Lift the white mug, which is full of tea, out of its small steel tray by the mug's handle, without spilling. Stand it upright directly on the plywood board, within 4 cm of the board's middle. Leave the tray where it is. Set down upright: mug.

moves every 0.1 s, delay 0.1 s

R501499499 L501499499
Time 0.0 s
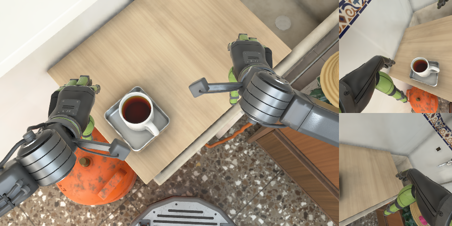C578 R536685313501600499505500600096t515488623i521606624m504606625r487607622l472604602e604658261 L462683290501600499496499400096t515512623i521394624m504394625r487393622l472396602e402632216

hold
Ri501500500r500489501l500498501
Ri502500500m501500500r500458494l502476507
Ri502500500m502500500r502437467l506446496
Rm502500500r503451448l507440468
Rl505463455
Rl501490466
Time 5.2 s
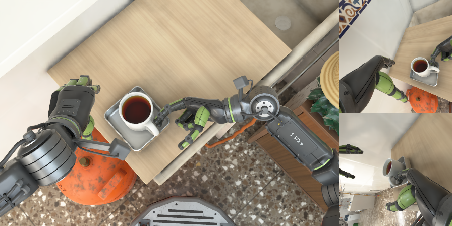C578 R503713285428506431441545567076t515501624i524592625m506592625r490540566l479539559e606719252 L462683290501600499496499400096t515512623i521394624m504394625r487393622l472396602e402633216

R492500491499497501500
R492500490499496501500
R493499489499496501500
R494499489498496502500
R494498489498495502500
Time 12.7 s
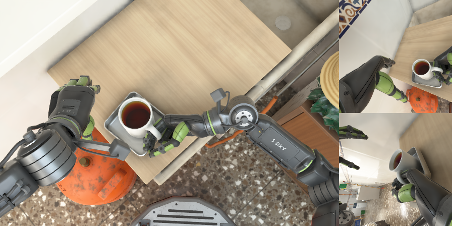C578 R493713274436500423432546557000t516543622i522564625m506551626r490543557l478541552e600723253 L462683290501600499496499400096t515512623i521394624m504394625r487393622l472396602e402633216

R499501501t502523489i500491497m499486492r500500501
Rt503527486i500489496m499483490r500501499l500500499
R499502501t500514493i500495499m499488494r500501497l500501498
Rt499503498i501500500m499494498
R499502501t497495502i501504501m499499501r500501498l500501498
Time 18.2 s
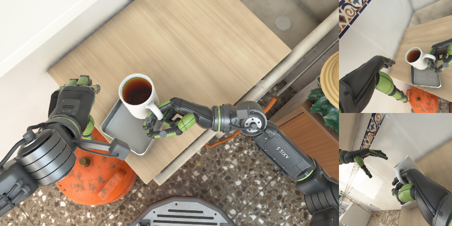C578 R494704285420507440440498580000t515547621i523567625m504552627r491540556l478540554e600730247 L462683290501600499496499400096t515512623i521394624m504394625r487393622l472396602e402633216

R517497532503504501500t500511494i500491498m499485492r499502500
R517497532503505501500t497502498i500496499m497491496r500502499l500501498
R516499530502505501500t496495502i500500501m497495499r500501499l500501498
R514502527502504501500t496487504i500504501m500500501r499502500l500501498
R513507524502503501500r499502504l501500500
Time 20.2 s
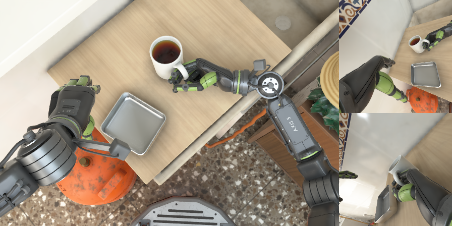C578 R507717314413504450452520585000t517547621i523567625m505548625r490541556l478541553e597725252 L462683290501600499496499400096t515512623i521394624m504394625r487393622l472396602e402633216

R501497499490499496500
R501497499490499496500
R501497499492500496500t497490503i500506501m501505501r500500502l500500501
R501497499494500497500t497473504i501517501m501523503l500500502
R501498499496500498500t498461502i501524501m500532501r500498504l501498503
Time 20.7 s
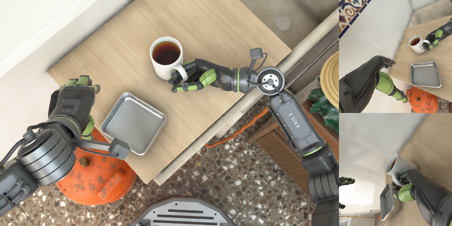C578 R507716314414501449453538580000t515543622i523565625m505552626r490541560l479540555e599721254 L462683290501600499496499400096t515512623i521394624m504394625r487393622l472396602e402633216

R500499499497500499500t500466500i500521500m500532499l501498503
Ri500517498m500521497r500499503l500500502
R501498498t501492499i500512498l500500501
Rm500506498r500500502l500501501
R502499499r500501501
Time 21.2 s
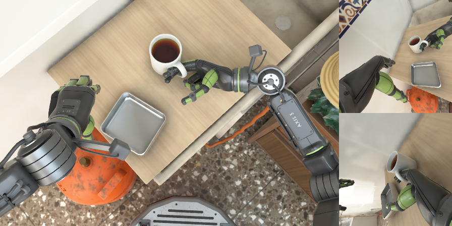C578 R507715314414500449454543578075t514502624i523594625m506590626r491539564l479539558e600720255 L462683290501600499496499400096t515512623i521394624m504394625r487393622l472396602e402633216

R502499499t501500500i501502499r499501501
Rm501501500r499501501
R501498499i501500500m501500500
R501498498i501500500
Rm500499500
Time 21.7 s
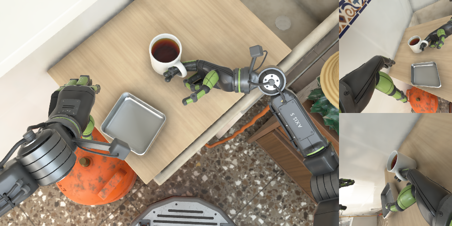C578 R507715313414500449454543578078t515501624i524596624m506593625r490540566l479539559e600720255 L462683290501600499496499400096t515512623i521394624m504394625r487393622l472396602e402633216

Ri500498500
Ri499497501
hold
hold
hold
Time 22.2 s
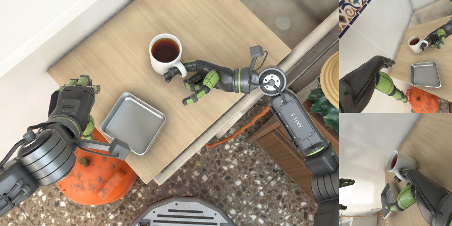C578 R507715313414500449454543578076t515501624i524593625m507592625r490540566l479539559e600720254 L462683290501600499496499400096t515512623i521394624m504394625r487393622l472396602e402633216

R503498498502497498500
R506497499504495495500
R509497502505495495500
R511498506505495495500
R512498508503496496500
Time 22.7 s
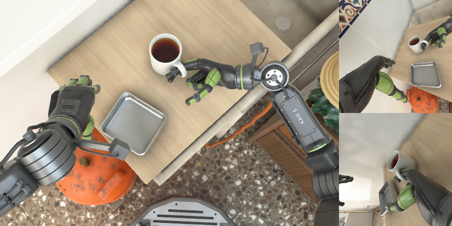C578 R510715313417507445452542577076t515501624i523593625m507592625r490540566l479539559e600717256 L462683290501600499496499400096t515512623i521394624m504394625r487393622l472396602e402633216

R512497509502497498500
R513498510
R514497510
R516497510
R518496511
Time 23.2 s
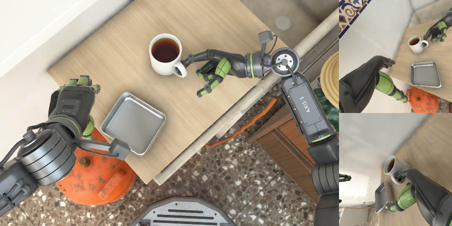C578 R516714319420512441450541576076t515501624i523592625m507593625r490540566l479539559e598712259 L462683290501600499496499400096t515512623i521394624m504394625r487393622l472396602e402633216

R522491510
R524484506
R524476500
R521472495
R518470493
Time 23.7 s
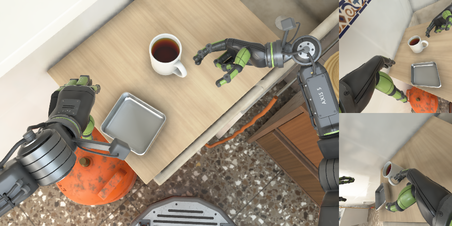C578 R527708323420512442450541576076t515501624i523592625m507592625r490540566l479539559e601707261 L462683290501600499496499400096t515512623i521394624m504394625r487393622l472396602e402633216

R514471492
R510476493
R507483494
R504491496
hold
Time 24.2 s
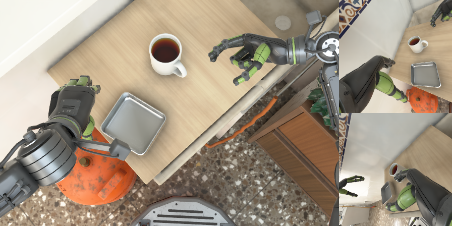C578 R534695320420512442451541577076t515501624i523592625m507592625r490540566l479539559e607703259 L462683290501600499496499400096t515512623i521394624m504394625r487393622l472396602e402633216

hold
hold
hold
hold
hold
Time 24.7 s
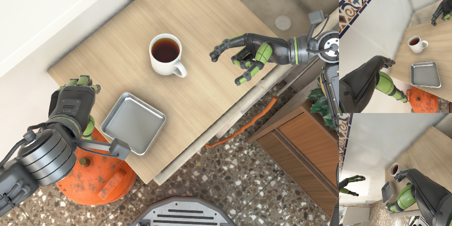C578 R534695320420512442450541576076t515501624i523592625m507592625r490540566l479539559e607702259 L462683290501600499496499400096t515512623i521394624m504394625r487393622l472396602e402633216

R500500499
hold
R500499499
hold
hold
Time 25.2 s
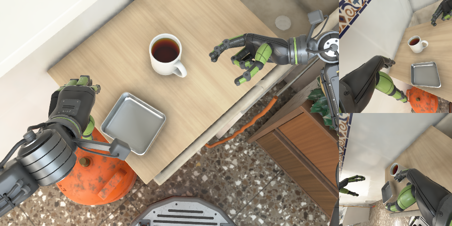C578 R534695320420512442450541576076t515501624i523592625m507592625r490540566l479539559e607703259 L462683290501600499496499400096t515512623i521394624m504394625r487393622l472396602e402633216

hold
hold
hold
hold
hold
